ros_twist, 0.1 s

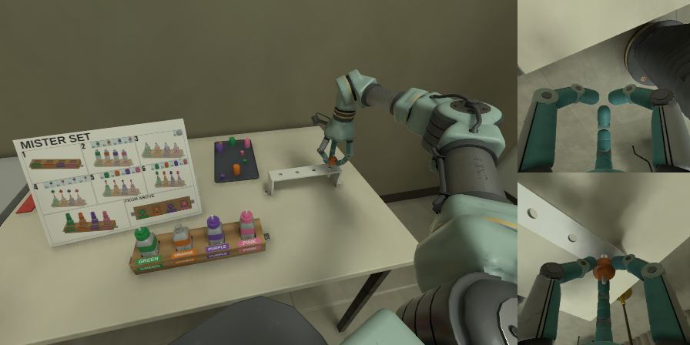R 496 -578 117, 0 0 -100, -26 -97 0, 26, tips 0 -20 146, 18 10 146, -20 11 146. L 398 286 206, 0 1 -100, -19 -98 -1, 15, tips 0 16 132, 14 -8 132, -14 -8 132. Base. Camera 98 -46 571, 66 -40 -64, -52 -86 0

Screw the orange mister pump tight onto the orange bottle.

right_twist: {linear: {x: -0.003, y: 0.012, z: 0.183}, angular: {x: 0.01, y: 0.00, z: 0.72}}
right_gripper: {position: 0.010}
right_thumb: {thumb_x: 0.000, thumb_y: 0.000, thumb_z: 0.000}
right_index: {index_x: 0.000, index_y: 0.000, index_z: 0.000}
right_middle: {middle_x: 0.000, middle_y: 0.000, middle_z: 0.000}
left_twist: {linear: {x: 0.000, y: 0.000, z: 0.000}, angular: {x: 0.00, y: 0.00, z: 0.00}}
left_gripper: {position: 0.016}
left_thumb: {thumb_x: 0.000, thumb_y: 0.000, thumb_z: 0.000}
left_index: {index_x: 0.000, index_y: 0.000, index_z: 0.000}
left_middle: {middle_x: 0.000, middle_y: 0.000, middle_z: 0.000}
cmd_vel: {linear: {x: 0.000, y: 0.000}, angular: {z: 0.00}}
